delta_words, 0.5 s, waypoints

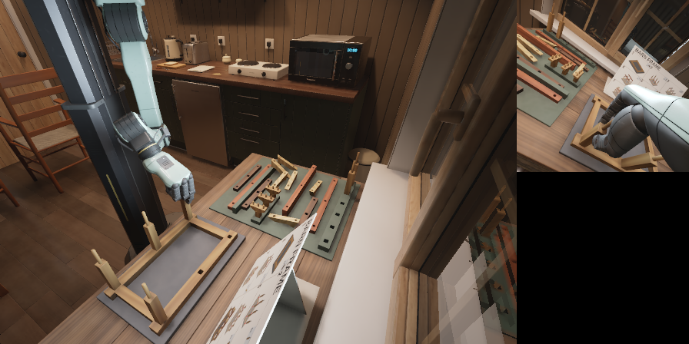R -246 514 595, 3 100 0, 84 -3 -54, 10, tips 19 34 149, 21 72 150, 8 54 76, -13 45 70. Base. Camera 594, -1 57 82, 100 2 0

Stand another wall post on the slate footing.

R up 19 open 17t501490500i498515500m500499506r500503508 B500500500
